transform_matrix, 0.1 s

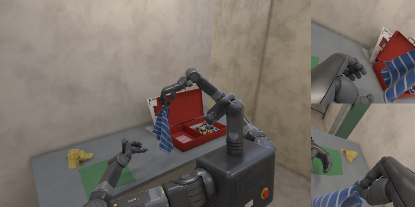R 519 -16 370, 12 18 -98, 59 78 22, 0, tips 9 40 124, 18 43 123, 4 53 128, -13 47 122, -28 49 109. L 503 153 161, 0 -96 -26, -100 0 0, 44, tips 15 -17 124, 21 -77 125, 4 -77 125, -13 -77 121, -28 -79 109. Base. Camera -382 650 782, 78 -52 -34, -56 -83 -1
right matrix: -0.800 0.587 0.125 0.519 0.600 0.780 0.179 -0.016 0.008 0.218 -0.976 0.370; gripper: 0.000; thumb: 0.009 0.040 0.124; index: 0.018 0.043 0.123; middle: 0.004 0.053 0.128; ring: -0.013 0.047 0.122; little: -0.028 0.049 0.109
left matrix: 0.001 -1.000 0.001 0.503 -0.264 -0.001 -0.965 0.153 0.965 0.001 -0.264 0.161; gripper: 0.044; thumb: 0.015 -0.017 0.124; index: 0.021 -0.077 0.125; middle: 0.004 -0.077 0.125; ring: -0.013 -0.077 0.121; little: -0.028 -0.079 0.109
base: 0.000 0.000 0.000

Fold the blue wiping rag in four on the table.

right matrix: -0.880 0.467 0.090 0.519 0.475 0.857 0.200 -0.016 0.016 0.219 -0.976 0.364; thumb: 0.018 0.062 0.115; index: 0.019 0.036 0.120; middle: 0.005 0.043 0.122
left matrix: 0.001 -1.000 0.000 0.507 -0.265 -0.001 -0.964 0.151 0.964 0.001 -0.265 0.164; gripper: 0.045; ring: -0.013 -0.078 0.121
